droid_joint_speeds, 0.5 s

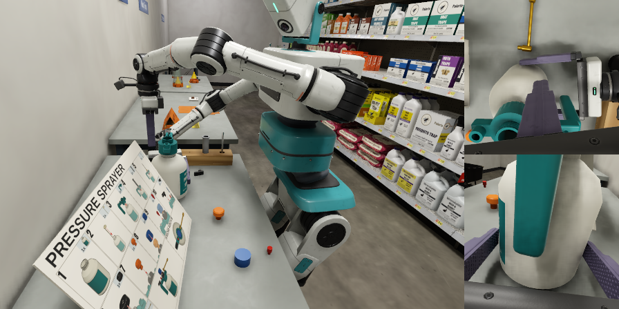R joints 51 36 -84 58 -23 68 -117, 458 -66 39, -14 96 -24, 99 14 0, 128. L joints 107 -16 -120 49 -54 76 65, 513 -94 182, 0 0 -100, 17 -99 0, 0. Torso joints 337. Base. Camera 399 787 536, -17 -90 -41, -98 16 6

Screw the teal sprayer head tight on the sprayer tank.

[-0.01, -0.04, 0.00, 0.00, -0.01, -0.04, 0.01, 0.08, 0.00, 0.00, 0.00, 0.00, 0.00, 0.00, 0.00, 1.00, 0.000, 0.000, 0.000, 0.000]
